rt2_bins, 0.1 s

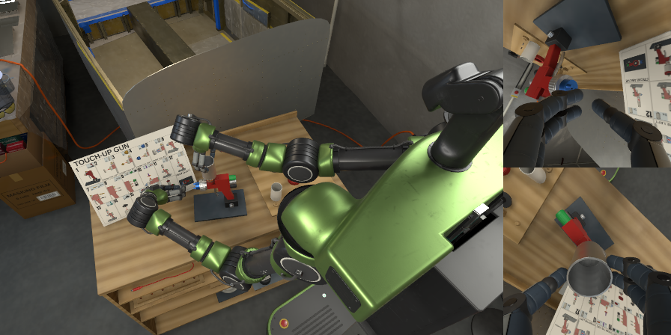R 603 224 1189, 0 -1 -100, -55 83 0, 46, tips 0 -31 145, 12 31 146, -12 33 147. L 633 345 1075, 27 -80 -54, 86 45 -25, 11, tips 0 15 146, 12 -13 146, -12 -13 147. Base. Camera -84 457 2066, 52 -32 -79, -53 -85 -1

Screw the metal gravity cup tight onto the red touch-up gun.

0 127 128 128 128 130 164 153 128 127 128 128 130 128 128 129 128 128 128 128 128 128 128 232 128 128 128 128 128 128 128 128 128 128 128 128
